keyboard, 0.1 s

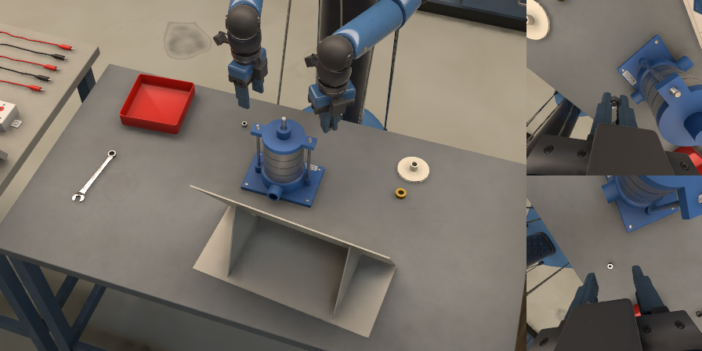R -49 1273 1232, 5 100 -3, -53 0 -85, 52. L 135 1265 1127, 0 100 0, -95 0 -31, 12. Base. Camera 1426, -1 79 61, 100 1 0

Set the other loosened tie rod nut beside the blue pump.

R> d8 r15 s15 k1 e8 l1 L> d4 f9 w4 e8 x12
